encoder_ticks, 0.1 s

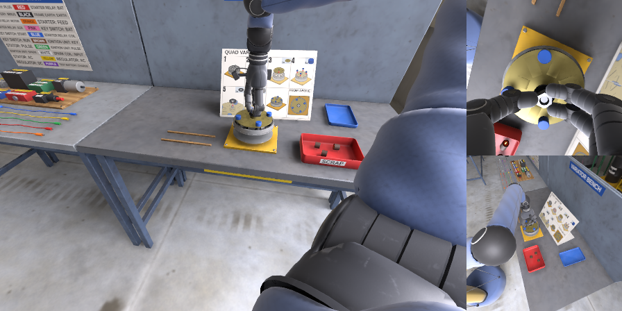R joints -10 122 9 113 -73 27 157, 586 -606 115, 2 0 -100, 83 -56 1, 11, tips 0 -20 159, 15 11 160, -15 15 159. Torso joints 536. Base. Head -43 39. Camera 117 -66 483, 57 -53 -63, -68 -73 0
1930,3439,2151,3329,1216,2355,3831,11,0,-20,159,15,11,160,-15,15,159,536,0,0,2048,1560,2490

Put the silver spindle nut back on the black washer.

1933,3458,2130,3331,1236,2369,3817,9,0,-20,159,15,11,160,-15,15,159,536,0,0,2048,1561,2490
